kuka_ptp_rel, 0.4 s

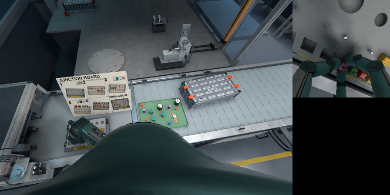R joints -54 9 92 27 -71 137, 276 351 51, -1 -1 -100, 9 -100 1, 12, tips 0 -9 149, 15 9 153, -15 9 153. Torso joints 816. Base. Camera 96 -6 844, 50 -4 -87, -8 -100 0

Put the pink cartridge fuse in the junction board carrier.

PTP_REL {A1 0.02, A2 -0.11, A3 0.33, A4 -0.02, A5 -0.19, A6 0.07}
GRIP(20.6)
SET_thumb({thumb_x 0.0, thumb_y -6.3, thumb_z 0.7})
SET_index({index_x 6.0, index_y 3.4, index_z 0.3})
SET_middle({middle_x -6.1, middle_y 3.4, middle_z 0.4})
